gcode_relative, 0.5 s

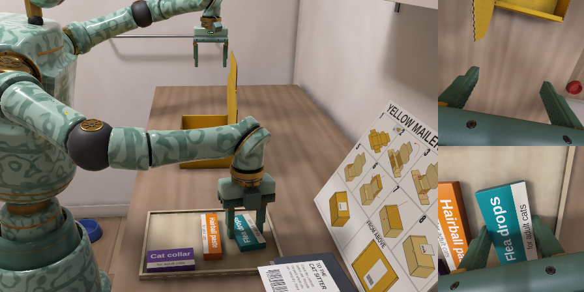R 606 -429 21, 0 -1 -100, 98 17 0, 54. L 585 243 235, -1 1 -100, -100 6 1, 85. Base. Camera 473 -1164 542, 9 91 -40, 100 -10 1

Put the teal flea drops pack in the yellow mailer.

T1 G91 G1 X-1.4 Y5.8 Z47.9 A0.0 B0.0 C0.0 S50.6
